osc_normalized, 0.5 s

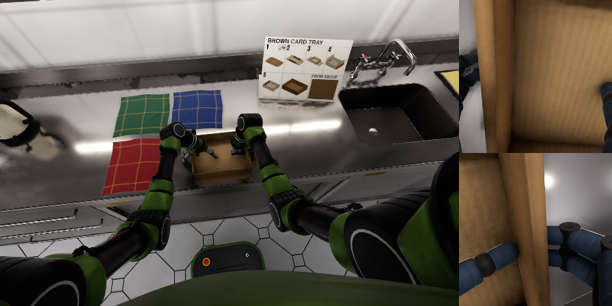R 553 -172 14, -1 -37 -93, -1 -93 37, 11, tips 0 -22 126, 12 6 130, -12 6 130. L 557 61 16, 1 0 -100, 0 -100 0, 126, tips 0 75 146, 12 -74 147, -12 -74 146. Base. Camera 97 -9 873, 48 -7 -88, -15 -99 0

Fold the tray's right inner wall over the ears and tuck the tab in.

[-0.001, 0.017, 0.000, 0.000, 0.000, 0.000, 0.71, 0.000, 0.003, 0.010, 0.000, 0.052, 0.000, 0.000, 0.052, 0.000, 0.000, 0.000, 0.000, 0.000, 0.000, 0.000, -1.00, 0.000, 0.000, 0.000, 0.000, 0.000, 0.000, 0.000, 0.000, 0.000, 0.000, 0.000, 0.000]
